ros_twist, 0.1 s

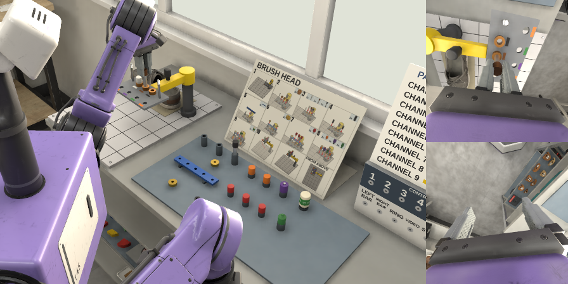R 380 -188 333, 0 0 -100, 0 100 0, 94. L 133 740 260, 0 0 -100, -72 -70 0, 18. Base. Camera 398 -591 1001, -3 79 -61, 100 3 0

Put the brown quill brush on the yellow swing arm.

right_twist: {linear: {x: 0.000, y: 0.000, z: 0.000}, angular: {x: 0.00, y: 0.00, z: 0.00}}
right_gripper: {position: 0.094}
left_twist: {linear: {x: 0.000, y: 0.001, z: -0.025}, angular: {x: 0.00, y: 0.00, z: 0.00}}
left_gripper: {position: 0.000}
cmd_vel: {linear: {x: 0.000, y: 0.000}, angular: {z: 0.00}}
